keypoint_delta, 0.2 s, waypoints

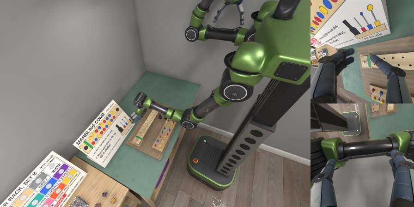R 389 373 916, 0 100 0, -83 0 55, 126, tips 0 -75 146, 12 74 147, -12 74 147. L -248 934 642, -56 79 -25, 58 59 56, 37, tips 0 27 146, 12 -26 147, -12 -26 147. Base. Camera 1898, -7 76 65, 100 9 0

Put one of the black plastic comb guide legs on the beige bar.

R500500500500500500500500500 L607528596579524529600556484t500501501i500500500m500500500 B500500500
